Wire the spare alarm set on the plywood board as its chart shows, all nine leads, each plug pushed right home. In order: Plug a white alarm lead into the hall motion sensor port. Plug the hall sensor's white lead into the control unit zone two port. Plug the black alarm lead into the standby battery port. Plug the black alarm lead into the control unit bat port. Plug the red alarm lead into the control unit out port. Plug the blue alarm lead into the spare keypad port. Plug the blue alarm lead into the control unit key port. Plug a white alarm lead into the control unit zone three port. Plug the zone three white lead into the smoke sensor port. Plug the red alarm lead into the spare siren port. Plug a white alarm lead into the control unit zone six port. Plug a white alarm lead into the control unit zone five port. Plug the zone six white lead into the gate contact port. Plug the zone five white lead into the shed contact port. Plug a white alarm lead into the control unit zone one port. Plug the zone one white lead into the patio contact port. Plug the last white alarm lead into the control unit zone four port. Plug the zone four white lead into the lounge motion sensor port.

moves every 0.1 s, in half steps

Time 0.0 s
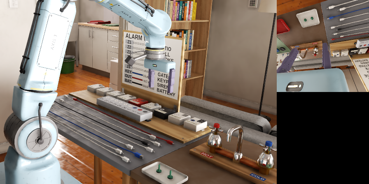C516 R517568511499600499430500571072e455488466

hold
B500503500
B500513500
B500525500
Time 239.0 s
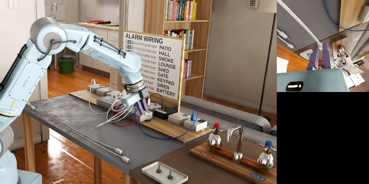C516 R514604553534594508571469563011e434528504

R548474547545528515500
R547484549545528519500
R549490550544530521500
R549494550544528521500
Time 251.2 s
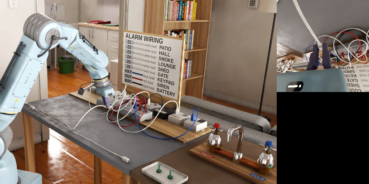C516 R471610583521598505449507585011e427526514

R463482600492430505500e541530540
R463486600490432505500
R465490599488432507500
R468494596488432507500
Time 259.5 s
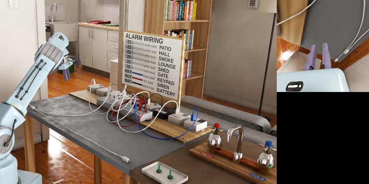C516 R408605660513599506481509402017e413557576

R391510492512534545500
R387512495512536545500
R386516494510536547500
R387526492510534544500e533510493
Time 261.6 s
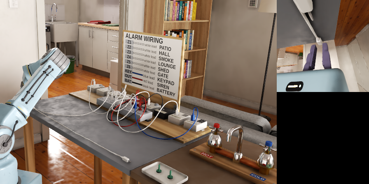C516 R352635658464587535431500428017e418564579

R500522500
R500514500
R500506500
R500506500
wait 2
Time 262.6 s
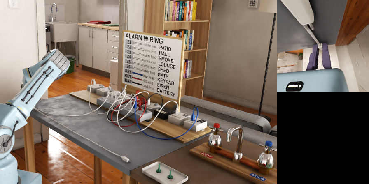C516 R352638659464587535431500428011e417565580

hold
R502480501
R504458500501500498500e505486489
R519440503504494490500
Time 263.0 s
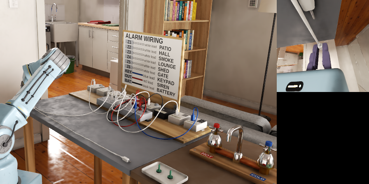C516 R353632659465587535431502428011e418563579

R540434509506490483500
R556434512510486473500
R570438514510482466500
R582446517511478460500
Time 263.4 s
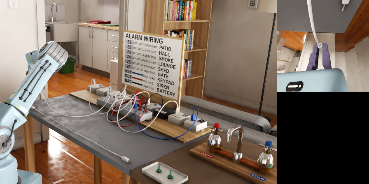C516 R367618661480590538443521421011e417556573

R594452520512474455500
R602462522510472452500
R606472523506472449500e499488490
R609480522504472448500e502494494
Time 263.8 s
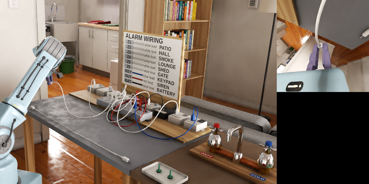C516 R389611666505591542473542413011e416551570

R611484523504474448500e500496496
R611486523501474446500e499498497
R613490524499474445500
R612494526497474446500
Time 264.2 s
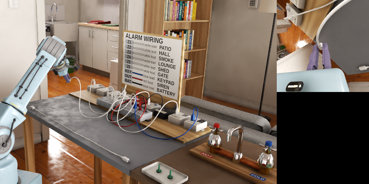C516 R414608671531583546509546412011e417551569

R610496525494474446500
R609498527491476447500
R612500529491478447500
R612504533489480446500e510536525
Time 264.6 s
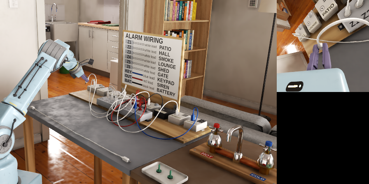C516 R438608677553570548540530413011e417554572

R608510538487482446500
R598524548487484454500
R582532554489488462500
R562532549490492470500
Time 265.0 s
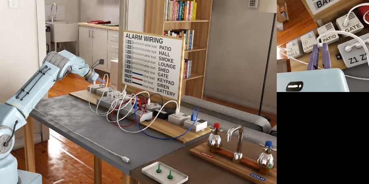C516 R458613687568555548554505416011e418567581

R541526536493492477500
R519514519
hold
hold
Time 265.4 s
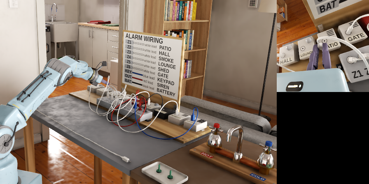C516 R462615691571551549557500418011e418575586

R497502501500500500500
hold
R507502504
R531502515
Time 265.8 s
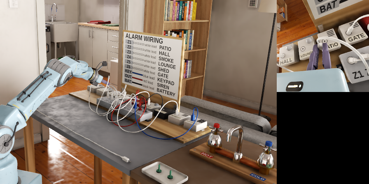C516 R463615692571551549557500418011e418576586

R545508522
R540518519
R523520512
R510522506
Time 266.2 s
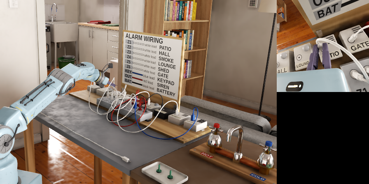C516 R471619695571551549557500418011e419587590

R503520502
R501516498
R501514498
R500512500
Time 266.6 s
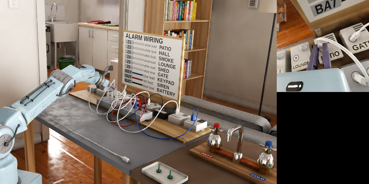C516 R471622695571550549557500418011e419589590

R499516502
R499516502
R499516502
hold
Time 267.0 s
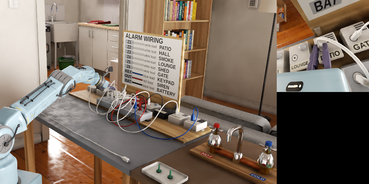C516 R471624695571550549557500418011e419589590

hold
R499518502
R499526502
R499534502
R499540502
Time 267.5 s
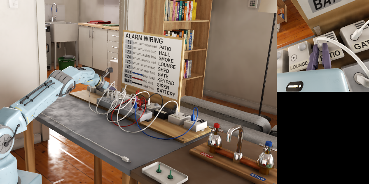C516 R471625695572549549557500418011e419589590

R499532502
hold
R499522502
R499510502
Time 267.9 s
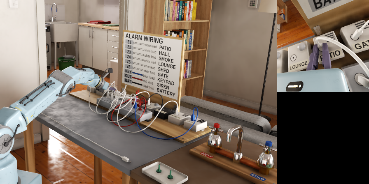C516 R471625695572549550557500418011e419589590

R499504502
R499498502
hold
hold
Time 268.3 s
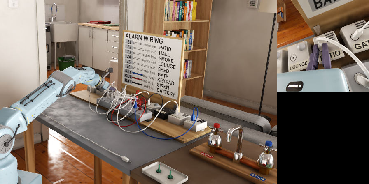C516 R471625695571551549557499418011e419590590

R500498500500500500510
R500498500500500500506
hold
hold
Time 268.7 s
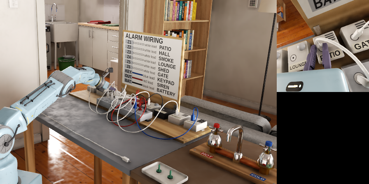C516 R471625695571551549557499418017e419590590

R497498501
R495496497
R490494489e510472488
R482486484e508458479
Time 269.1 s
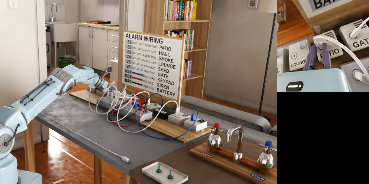C516 R470624693571551549557499418017e420587589

R475476479
R469460478
R470444476502500501500
R473434468504504505500
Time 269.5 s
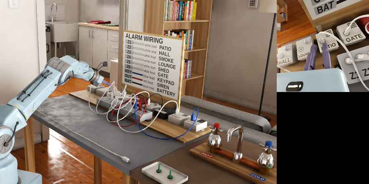C516 R463614689571550549557501418017e419574584

R479430456509512513500
R492448431522526526500e512422444
R504472408531538537500e525420431
R514488400536544540500e527428427
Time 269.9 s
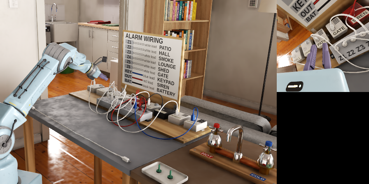C516 R462604672570556544535526410017e421557572

R516496401536546540500e523438430
R516502404535548539500e520448435
R517504402536552537500e519454436
R518506405536552537500
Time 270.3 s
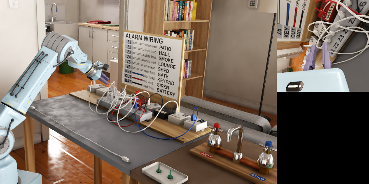C516 R465604651568565535491555417017e425544557

R519506408535554534500
R519504408533556533500
R517506409533556530500
R519506410532558528500
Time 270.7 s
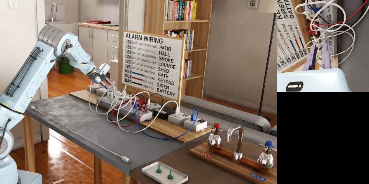C516 R469605630564572525447566446017e427536544

R518504412532560528500
R520504413532560525500e503478447
R520504413531560522500
R520504413529562521500
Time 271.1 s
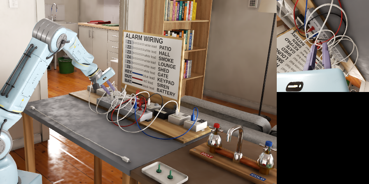C516 R473605611560579515421561492017e426531533

R521502411529564518500
R520504413527564517500
R520504413526564514500
R521504414526566512500e490484463
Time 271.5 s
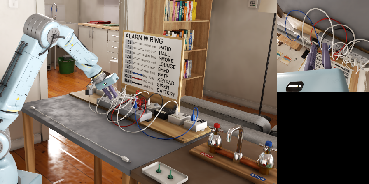C516 R477606592555583504424548543017e423526523

R521504414525566509500e489486465
R523504412523566508500e485488467
R521504411523566505500e485488471
R522506410521568504500
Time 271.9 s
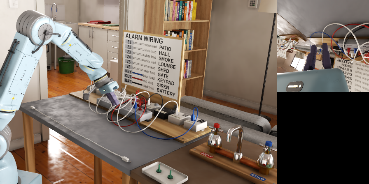C516 R482607573550586493455533583017e420523516

R524508411522568502500
R523510408520568498500
R524512406518568497500
R523516404518566495500
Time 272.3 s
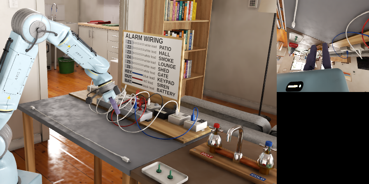C516 R487609552544588481503519598017e417521512

R527522398517568492500
R524530399515566491500
R525538402514560490500e520506480
R522546405511550490500
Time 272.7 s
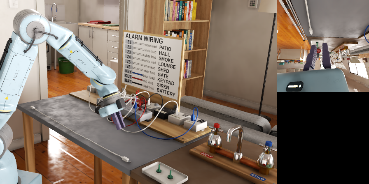C516 R492617530540587471549506587017e419521508

R519548415508542491500
R514542433507532493500
R510530454503522495500
R506516475501512498500
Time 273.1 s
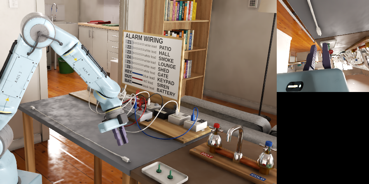C516 R495625517537587466567500574017e424523506

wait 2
R500500500
R500502500
R504514498500502500500
R508528495500506500500
